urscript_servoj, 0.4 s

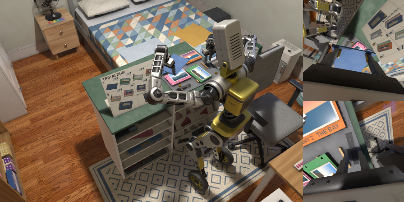R joints 82 65 -93 93 -94 80 49, 452 -369 874, 0 0 -100, -36 -93 0, 30. L joints 122 58 -90 109 123 -90 -21, 382 184 1153, 8 -33 -94, 98 21 0, 86. Torso joints 400. Base. Camera -494 1079 2245, 51 -43 -75, -67 -74 -3
servoj([1.4297, 1.1342, -1.6171, 1.6147, -1.6409, 1.4010, 0.8568]) # right
rq_move(186) # right
servoj([2.1253, 1.0146, -1.5732, 1.9056, 2.1437, -1.5795, -0.3664]) # left
rq_move(56) # left
set_torso([0.400])
set_base([0.000, 0.000, 0.0000])

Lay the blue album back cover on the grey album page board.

servoj([1.3773, 1.1133, -1.6315, 1.5912, -1.6654, 1.3394, 0.8603]) # right
servoj([2.1254, 1.0166, -1.5721, 1.9063, 2.1450, -1.5782, -0.3670]) # left
rq_move(81) # left
set_base([0.000, 0.000, 0.0004])
